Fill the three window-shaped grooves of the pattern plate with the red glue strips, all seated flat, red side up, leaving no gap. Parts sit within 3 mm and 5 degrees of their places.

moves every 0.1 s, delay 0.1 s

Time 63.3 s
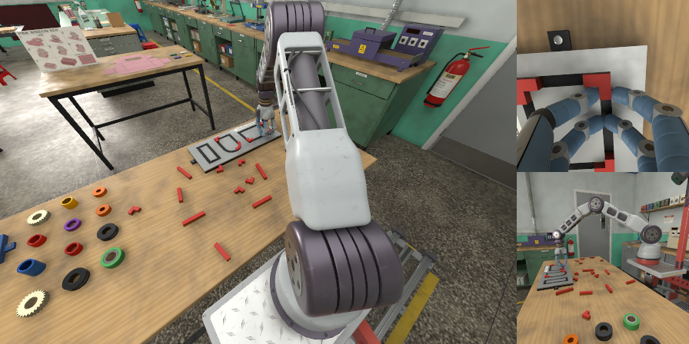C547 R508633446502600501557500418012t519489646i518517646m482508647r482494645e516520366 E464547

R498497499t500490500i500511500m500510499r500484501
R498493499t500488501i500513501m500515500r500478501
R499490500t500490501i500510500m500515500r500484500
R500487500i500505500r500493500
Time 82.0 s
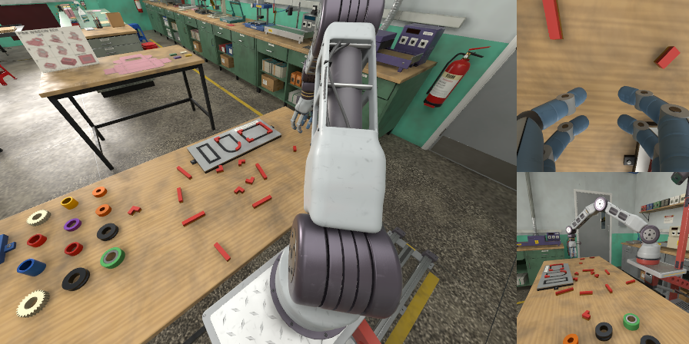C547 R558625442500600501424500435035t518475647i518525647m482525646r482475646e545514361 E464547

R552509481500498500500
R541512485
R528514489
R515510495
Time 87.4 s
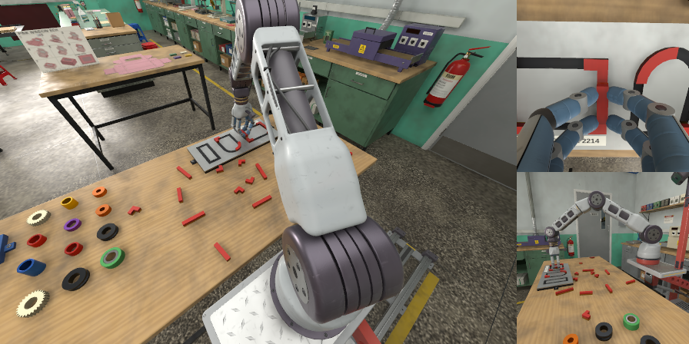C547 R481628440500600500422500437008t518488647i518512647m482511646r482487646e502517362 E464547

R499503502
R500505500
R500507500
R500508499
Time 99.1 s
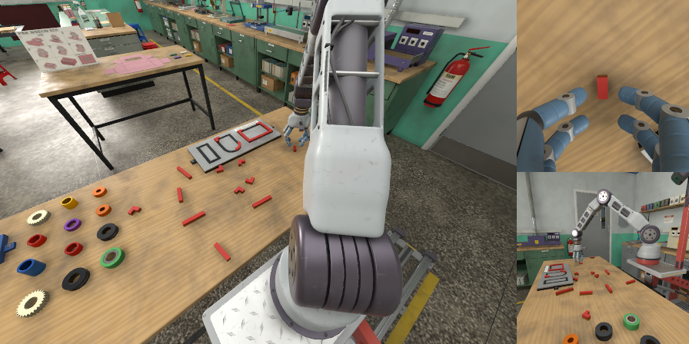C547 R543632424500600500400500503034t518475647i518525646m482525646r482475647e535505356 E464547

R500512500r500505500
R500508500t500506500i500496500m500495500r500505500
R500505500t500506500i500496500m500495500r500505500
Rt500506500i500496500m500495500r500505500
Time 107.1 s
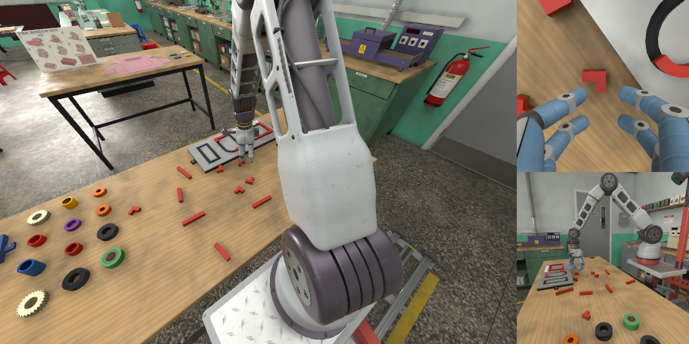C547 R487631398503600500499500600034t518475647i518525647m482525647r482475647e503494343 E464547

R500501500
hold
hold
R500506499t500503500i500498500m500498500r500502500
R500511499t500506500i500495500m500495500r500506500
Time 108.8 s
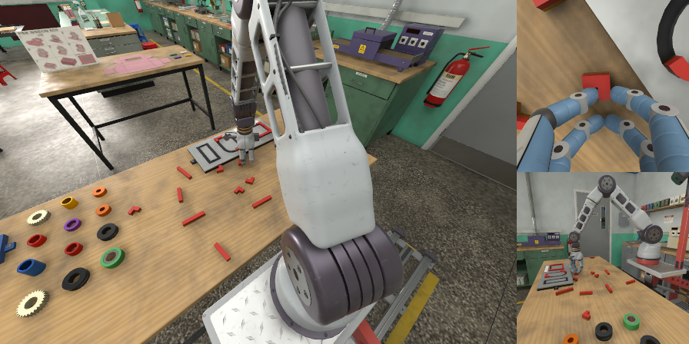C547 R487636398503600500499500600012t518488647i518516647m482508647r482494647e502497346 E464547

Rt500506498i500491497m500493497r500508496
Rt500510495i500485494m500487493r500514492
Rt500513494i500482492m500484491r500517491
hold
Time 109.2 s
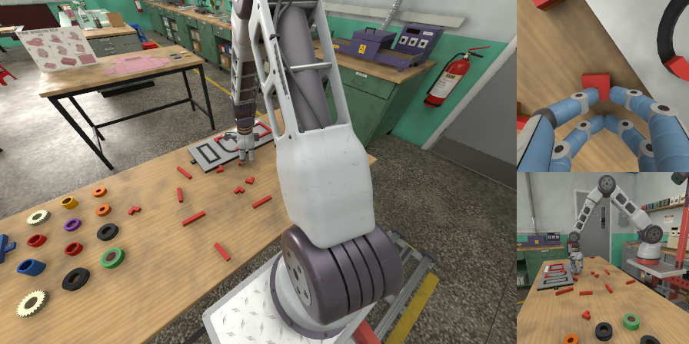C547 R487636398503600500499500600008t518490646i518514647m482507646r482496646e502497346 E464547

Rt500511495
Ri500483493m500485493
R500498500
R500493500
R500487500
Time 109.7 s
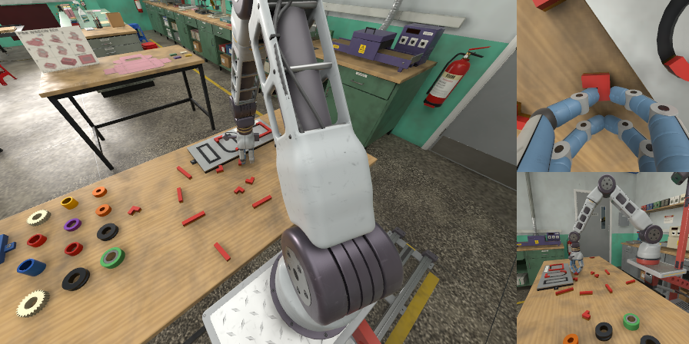C547 R487636398503600500499500600008t518490646i518514646m482507646r482496646e503496345 E464547

R500479501
R499474503500501501500
R495479510501507501500
R489488520501515500500
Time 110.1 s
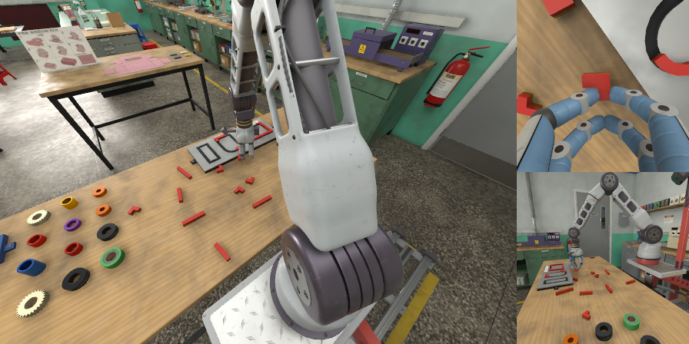C547 R487626399502600500501500600008t518490646i518514646m482507646r482496646e504492341 E464547

R482496533501523500500
R478499542501529501500
R476501546502531502500
R476501546502532502500
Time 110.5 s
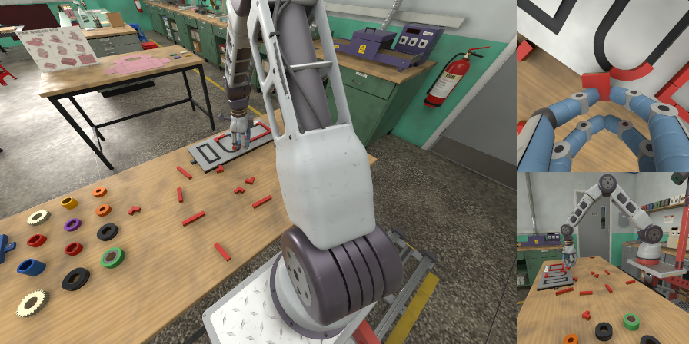C547 R479624414501600501537499593008t518490646i518514646m482507646r482496646e500500348 E464547

R476503545502532502500
R477506543502530502500
R481508534502524502500
R487508524501517502500
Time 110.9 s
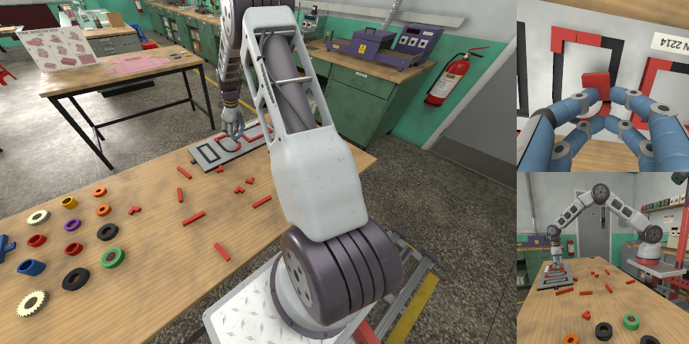C547 R469626433499600503574498568008t518490646i518514646m482507646r482496646e496514357 E464547

R494506512501509501500
R499504504
hold
R500500500
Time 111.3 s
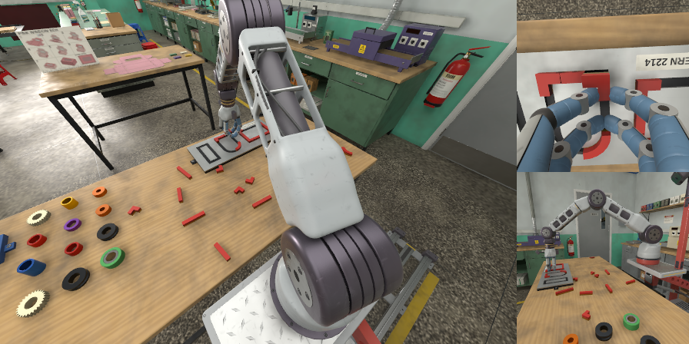C547 R467628437499600504581499558008t518490646i518514646m482507646r482496646e495517359 E464547

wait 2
R500502500499500500500
R500504500497500499500
R500507500
R500508500
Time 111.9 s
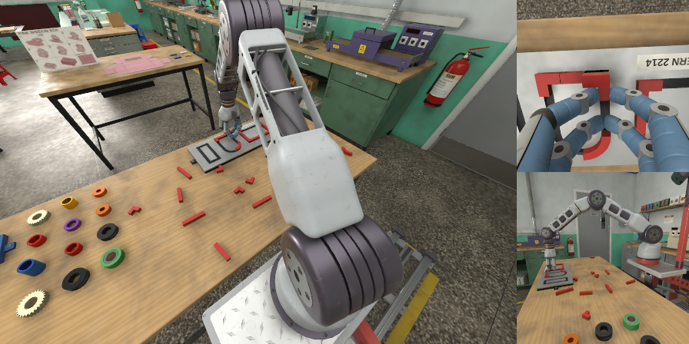C547 R466630437499600502581500559008t518490646i518514646m482507646r482496646e494519360 E464547

R500507500
R500505500
R500503500
R500502500
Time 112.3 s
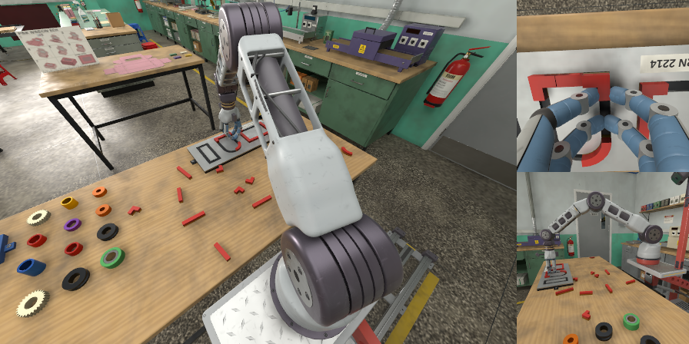C547 R466632437500600501581500559008t518490646i518514646m482507646r482496646e494520361 E464547

hold
R500501500
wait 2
Rt500509496i500487495m500489494r500512494
R500501500t500503499i500496499m500496499r500504499
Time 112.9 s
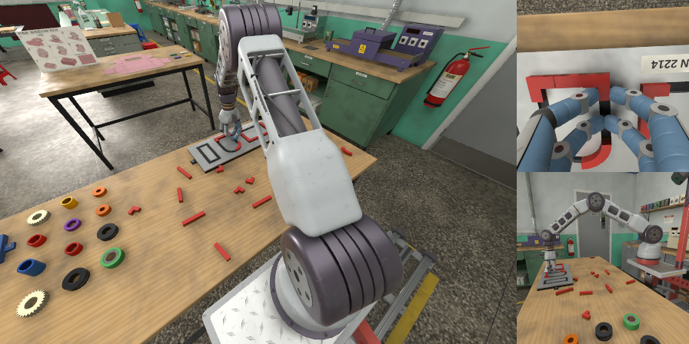C547 R466633437500600501581500559008t518490646i518514646m482507646r482496646e494521361 E464547

Rt500499500i500501500m500501500r500499500
R500500500
Rt500499500i500501500
Ri500501500m500500499r500499500
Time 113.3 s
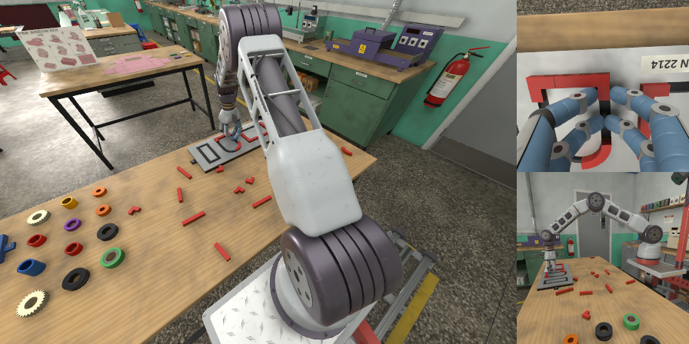C547 R466633437500600501581500559012t518488647i518515647m482509646r482494646e494521361 E464547

R501499499t500497500i500503500m500502500r500497500
R502496498t500493500i500507500m500508500r500491500
R501493498t500490500i500510500m500512501r500485500
R500491499t500489500i500511500m500514500r500484500
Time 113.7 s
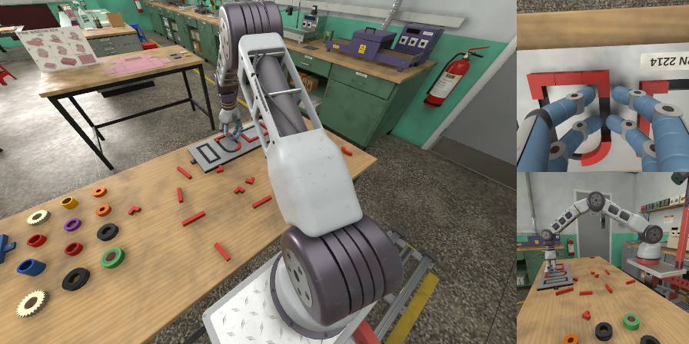C547 R467631437499600501581500559024t518481647i518521647m482515646r482487646e495519360 E464547

R500487500t500493500i500507500m500510500r500488500
R500484497500502500500t500497500i500503500m500506500
R502487485500507500500i500499500
R503493471500513500500i500498500
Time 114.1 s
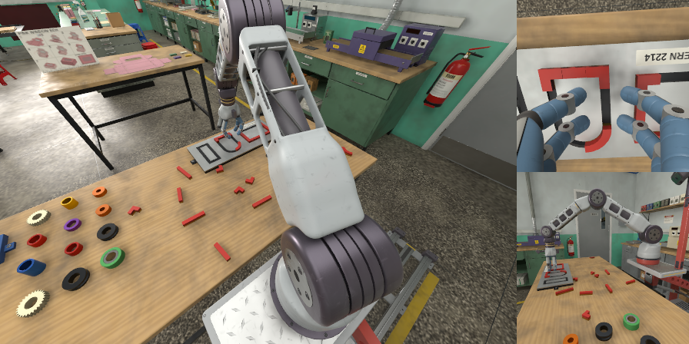C547 R467626434499600502584500555037t518475647i518528647m482525646r482475646e495514357 E464547

R504497455499519500500i500498500
R505499443499525500500
R506499436499528500500
R507499434498529500500
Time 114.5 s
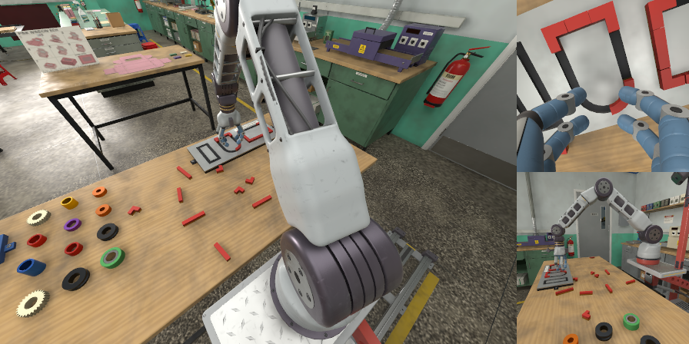C547 R469625411499600501597500523035t518475647i518526647m482525646r482475646e496499346 E464547

R507499435498529500500
R507500435499528500500
R507500435499528500500
R506500435498528500500
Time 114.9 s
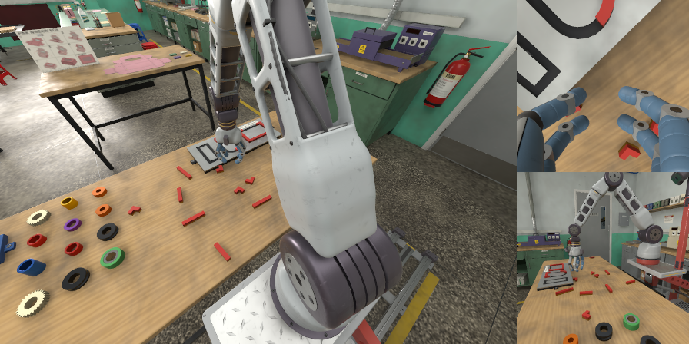C547 R472625383499600501598502481035t518475647i518526647m482525646r482475646e498487332 E464547

R506504436498528499500
R506508440498527499500
R505512453498521500500
R504514467498515500500
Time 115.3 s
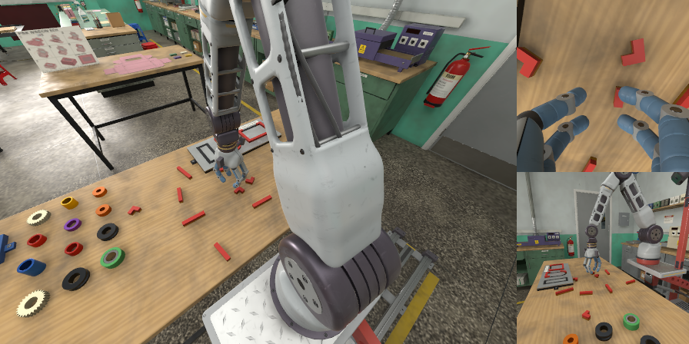C547 R474628358498600499584501446035t518475647i518526647m482525646r482475646e497481322 E464547

R502511483499508500500
R501506494
hold
hold
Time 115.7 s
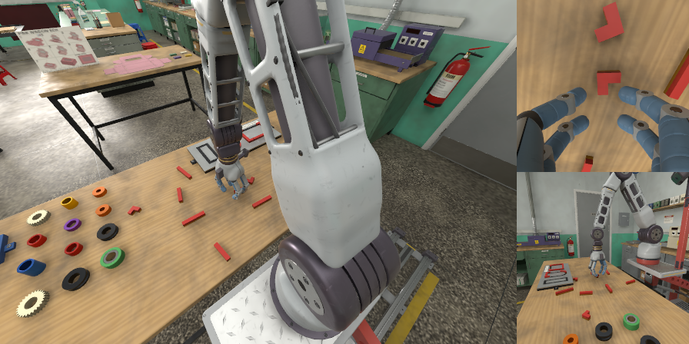C547 R475632354498600498580501440035t518475647i518526647m482525646r482475646e495482323 E464547

hold
R499506499t500504500i500496500m500497500r500503500
R498511498t500505500i500495500m500495500r500504500
R498512499t500505500i500495500r500504500
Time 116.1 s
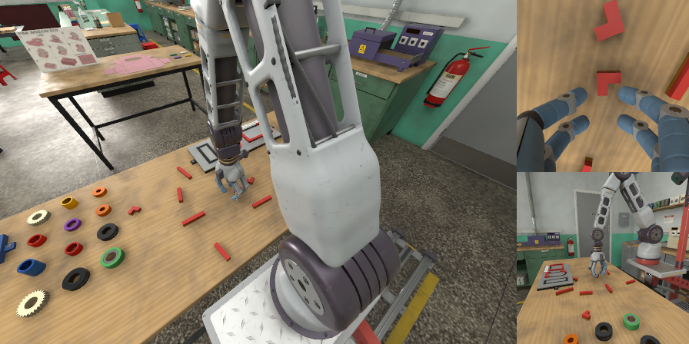C547 R474634353498600498580500440029t518478647i518523647m482523646r482477646e494484324 E464547

R500508499t500505500i500495500m500495500r500504500
R500505500t500505500i500495500m500495500r500504500
Rt500505500i500495500m500495500r500504500
Rt500505500i500495500m500495500r500504500
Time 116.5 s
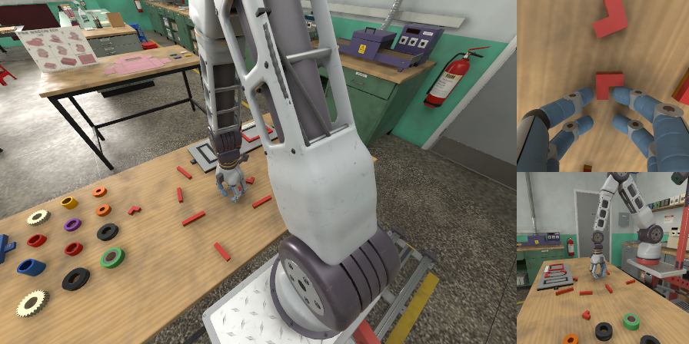C547 R474636353498600498580500440018t518484647i518517647m482517647r482482646e493485326 E464547

Rt500505500i500495500m500495500r500504500
Rt500505500i500495500m500495500r500504500
Rt500505500i500495500m500495500r500504500
Rt500500499i500500499m500495500r500504500
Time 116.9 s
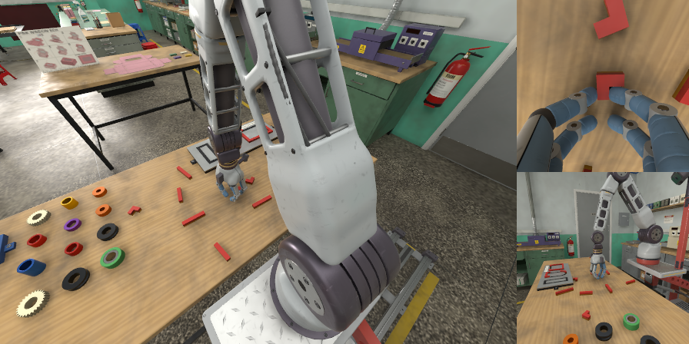C547 R474636353498600498580500440010t518488647i518514647m482511647r482486646e493485326 E464547

Ri500500499m500495500r500504500
Rt500500499m500495500r500504500
Rm500495500r500505500
Rr500505500
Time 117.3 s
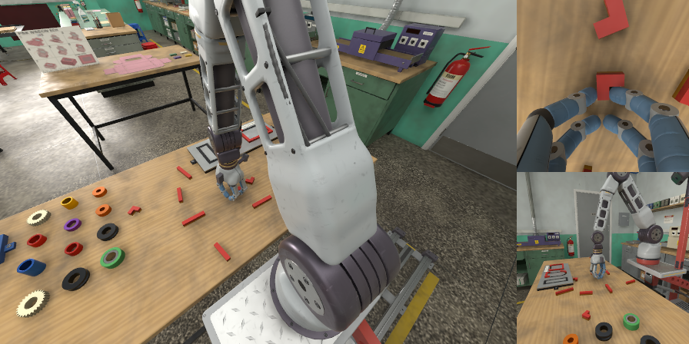C547 R474636353498600498580500440012t518487647i518515647m482506647r482491646e493485326 E464547

Rr500505500
Rt500503499i500496499m500496498r500503499
Rt500507497i500490496m500489495r500509495
Rt500511495i500484493m500483491r500515492
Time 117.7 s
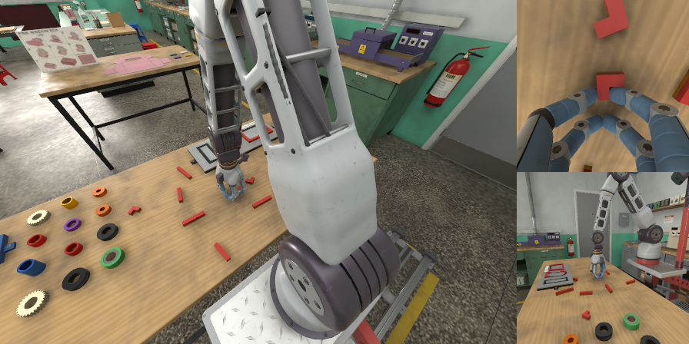C547 R474636353498600498580500440010t518488646i518514646m482505647r482493647e493485326 E464547

Rt500511495i500483493m500483491r500516492
R500499500
R500493500
R500486500
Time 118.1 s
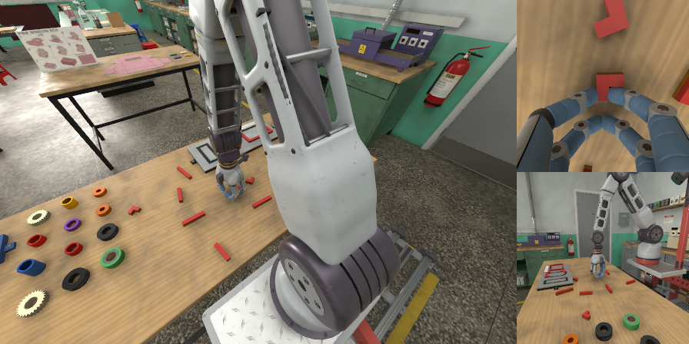C547 R474635353498600498580500440008t518489646i518513646m482504646r482493646e493484325 E464547

R500479500
R498475503499498499500
R491479512500492500500
R482488525501485500500
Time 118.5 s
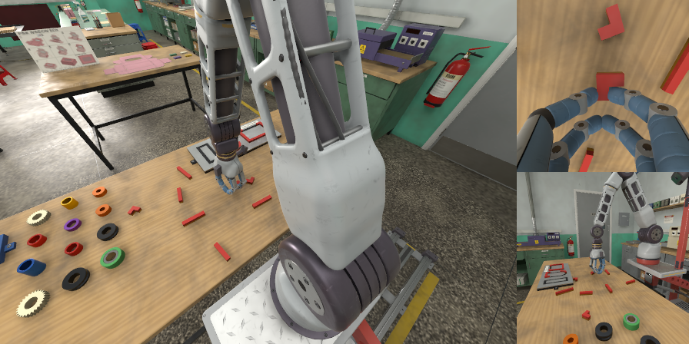C547 R472626355498600498583500444008t518489646i518513646m482504646r482493646e497480319 E464547

R473496538501476500500
R465499549501469500500
R461500554502466501500
R461501555502465501500
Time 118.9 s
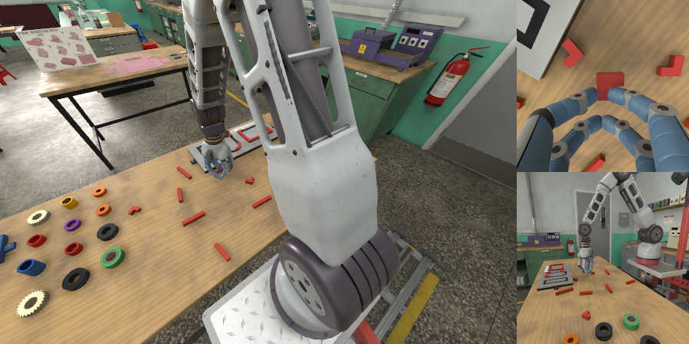C547 R459624375499600500599501483008t518489646i518513646m482504646r482493646e491487327 E464547

R461501555502465500500
R460501555502465500500
R461503554503466500500
R463506552503468500500
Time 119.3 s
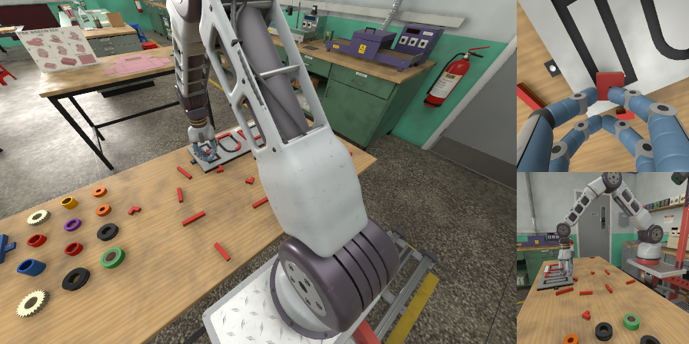C547 R442625399500600502594500535008t518489646i518513646m482504646r482493646e482500339 E464547

R471507541502474500500
R480508528502482500500
R490506515502491501500
R497504505501497501500
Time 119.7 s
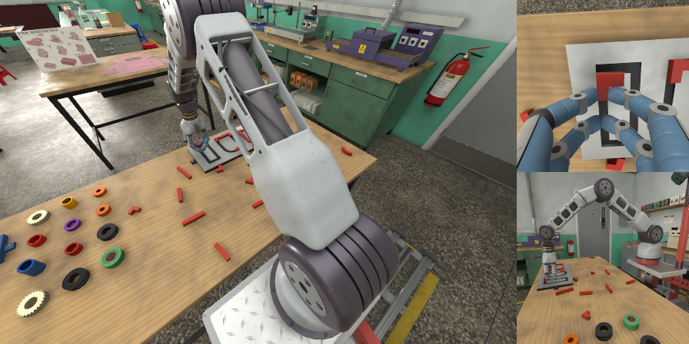C547 R433628412500600504580498560008t518489646i518513646m482504646r482493646e477511346 E464547

hold
hold
hold
R500502500
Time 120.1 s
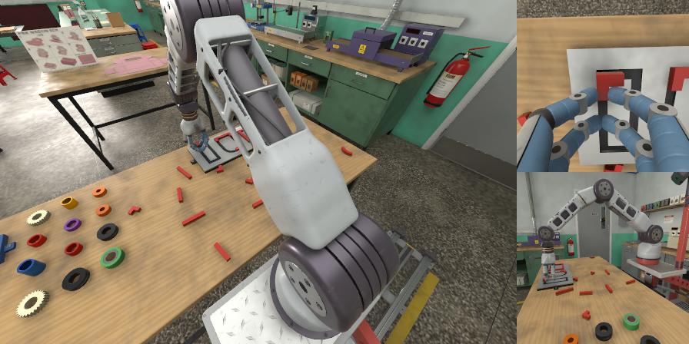C547 R433628412499600504580498560008t518489646i518513646m482504646r482493646e477511346 E464547

R499504499499500499500
R499507499
R500508500
R501507500
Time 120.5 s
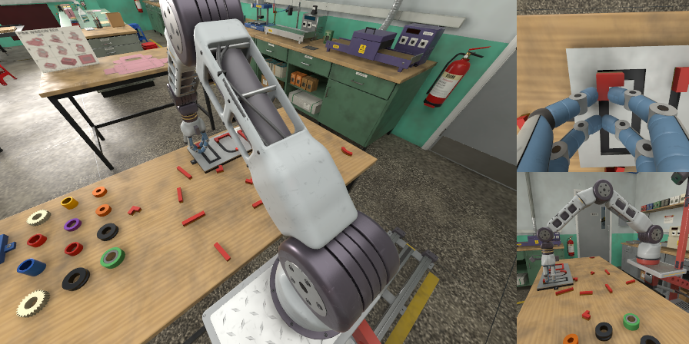C547 R433631412500600503580498560008t518489646i518513646m482504646r482493646e476513347 E464547

R500505500
R500503500
R500503500
hold
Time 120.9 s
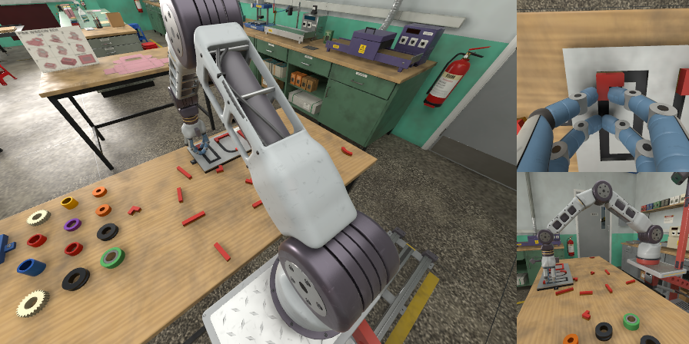C547 R433633412500600503580498560008t518489646i518513646m482504646r482493646e475514347 E464547

hold
hold
Rt500505498i500492497m500492496r500508496
R500501500t499500500i500499500m500499500r500501500
R500500500t500499500i500501500m500501500r500499500
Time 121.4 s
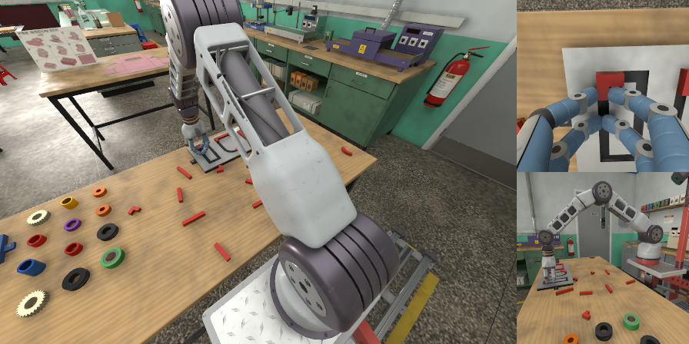C547 R433633412500600503580498560009t518488646i518513646m482504646r482493646e475514347 E464547

hold
Rt500499500i500501500m500500499r500499500
Rm500500499r500498500
R500499499t500495499i500505499m500504499r500494500
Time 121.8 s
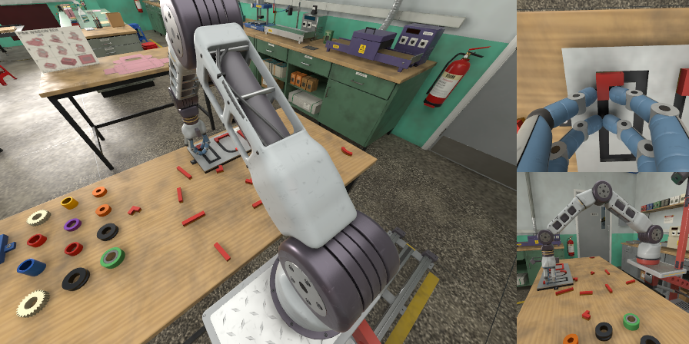C547 R433633412500600503580498560012t518487646i518515647m482506647r482492646e475514347 E464547

R501496498t500490500i500510500m500511500r500485500
R501493499t500488500i500512500m500517500r500482500
R501491500t500491501m500515501r500487501
R500487500t500496500i500504500
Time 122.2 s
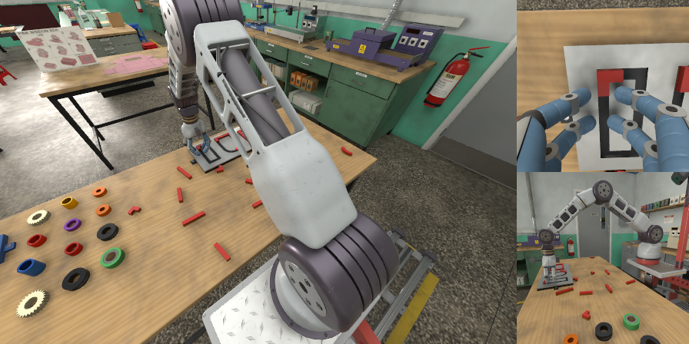C547 R433631411500600503580498560033t518476646i518525646m482518646r482478646e476512346 E464547

R498484497500499500500t500500501i500500501m500505500r500499500
R493488487500496500500t500501500i500499500
R488493474500493499500
R480497459499489499500
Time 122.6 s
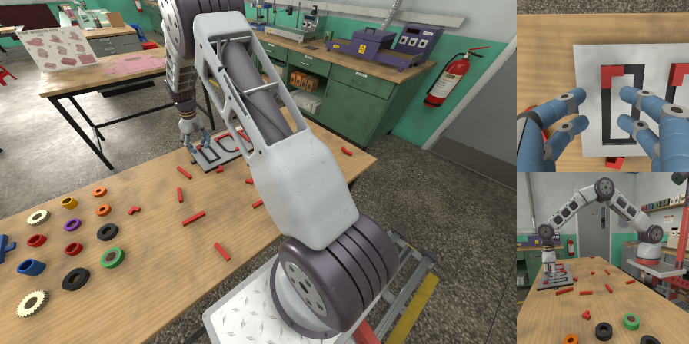C547 R431626407500600503578498563036t518475647i518526647m482525646r482475646e475508342 E464547

R475498448499486499500
R472500443499485499500
R472500442499485499500
R472500441499485499500
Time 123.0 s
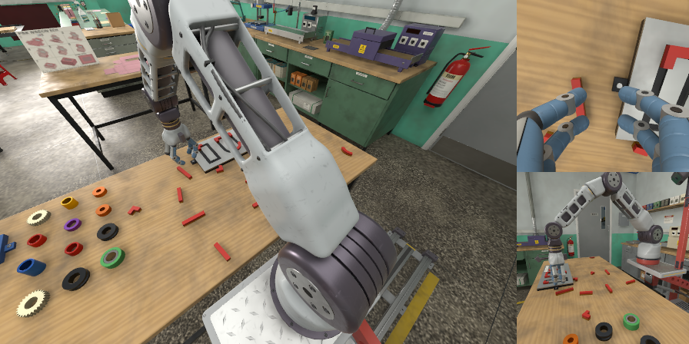C547 R420625385501600503563497578035t518475647i518526646m482525646r482475646e469501330 E464547

R472500441498485499500
R471500442498484500500
R471501442498484500500
R472504443498485499500
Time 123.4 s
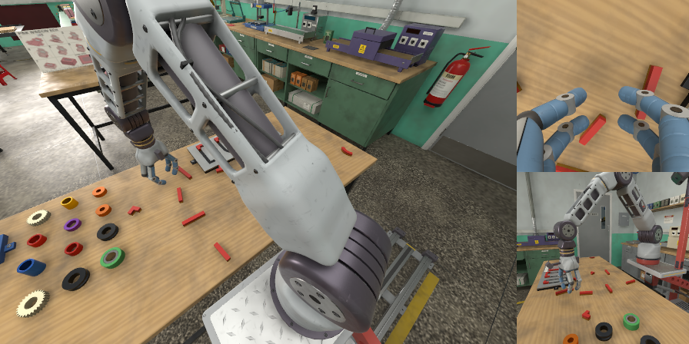C547 R407625360501600501543498590035t518475647i518526646m482525646r482475646e462498317 E464547

R474509446498486499500
R479513457499489500500
R486514471499492500500
R493511485
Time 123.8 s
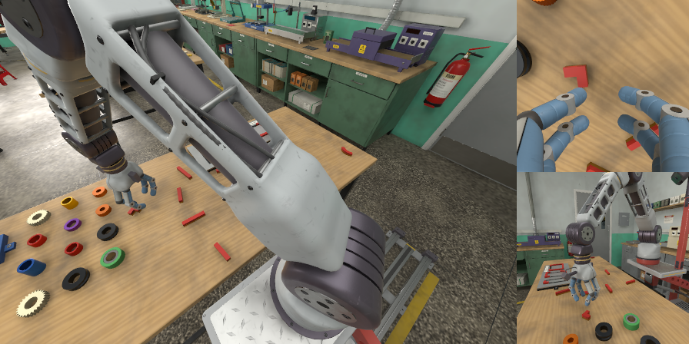C547 R397629339503600500525499597035t518475647i518526646m482525646r482475646e455501308 E464547

R497505495
hold
R500501500
hold
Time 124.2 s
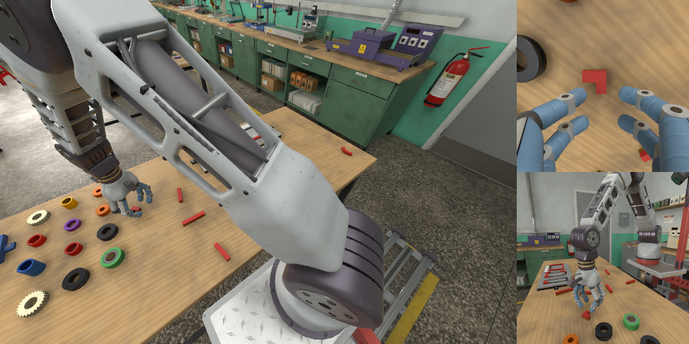C547 R396632336503600500524500597035t518475647i518526646m482525646r482475646e454501308 E464547

hold
R501505499t500502500i500499500m500499500r500501500
R501510499t500505500i500495500m500495500r500504500
R500511499
R500508500t500505500i500495500m500495500r500504500
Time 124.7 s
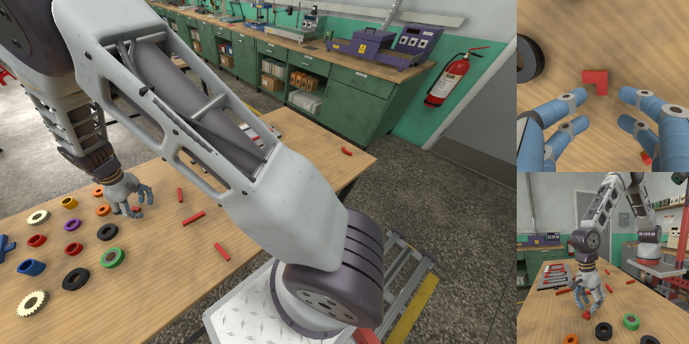C547 R396634336503600499524500597030t518478646i518523647m482523646r482477646e452503308 E464547

R500504500t500505500i500495500m500495500r500504500
Rt500505500i500495500m500495500r500504500
Rt500505500i500495500m500495500r500504500
Rt500505500i500495500m500495500r500504500
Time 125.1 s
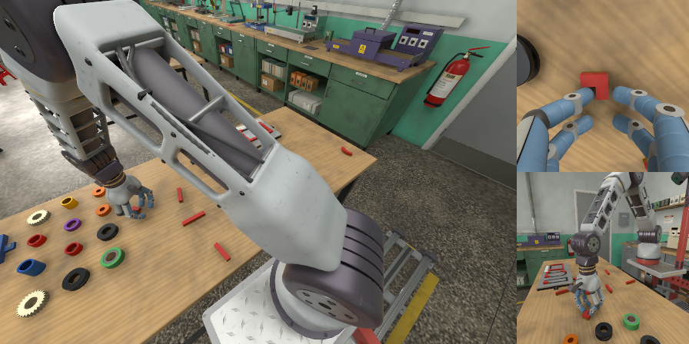C547 R396636336503600500524500597018t518484646i518518647m482517646r482482646e452504309 E464547

Rt500505500i500495500m500495500r500504500
Rt500505500i500495500m500495500r500504500
Rt500499500i500499500m500495500r500504500
Ri500500499m500495500r500504500
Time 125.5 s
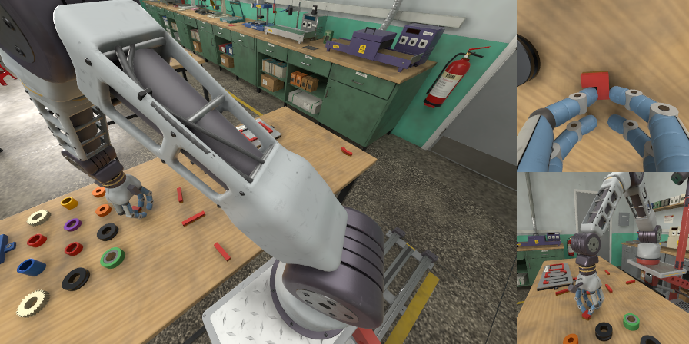C547 R396636336503600500524500597010t518488647i518514647m482512647r482486646e452504309 E464547

R500501500t500499499i500500499m500495500r500504500
Rm500495500r500504500
Rm500496500r500504500
Rr500504500
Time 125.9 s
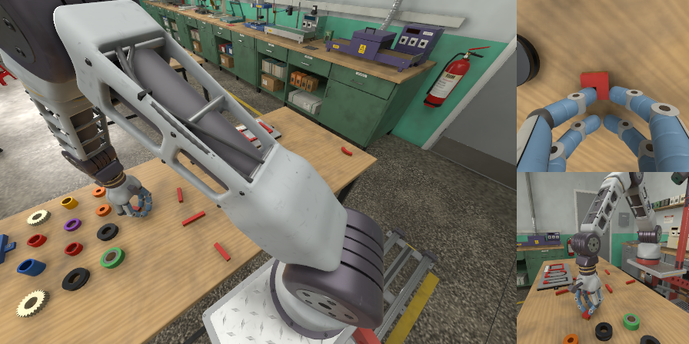C547 R396636336503600500524500597012t518486646i518515646m482506647r482491646e452504309 E464547

Rr500505500
Rt500502499i500497499m500496498r500503498
Rt500507498i500490497m500489495r500509496
Rt500511496i500484494m500483491r500515492
Ri500484493m500483491r500516492
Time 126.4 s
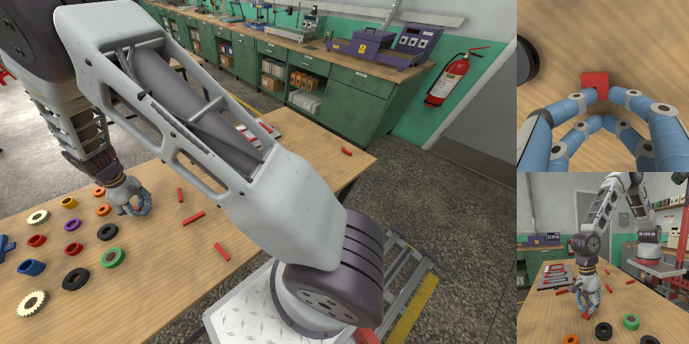C547 R396636336503600500524500597009t518488646i518513646m482504646r482493646e452504309 E464547

Rt500511495m500483491
hold
hold
hold
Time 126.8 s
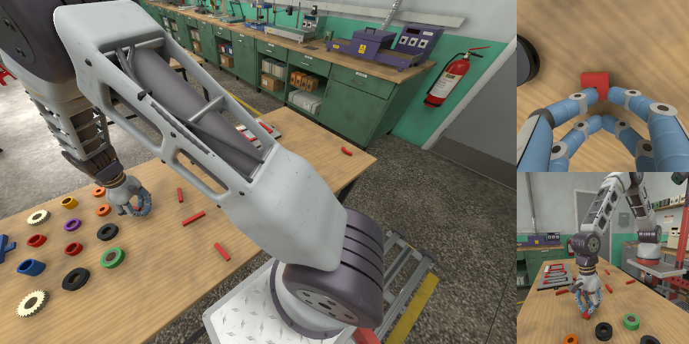C547 R396636336503600500524500597008t518489646i518513646m482504646r482493646e452504309 E464547

R500493500
R500486500
R500478501
R501475503
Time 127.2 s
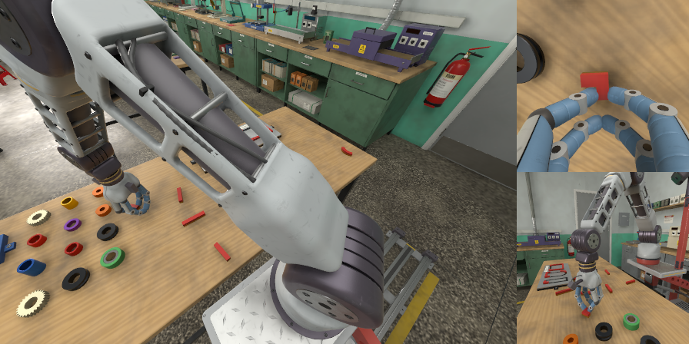C547 R396631336503600500524500597008t518489646i518513646m482504646r482493646e454501308 E464547

R507479512500503500500
R513488524500506500500
R521495539500509500500
R526498549501512501500
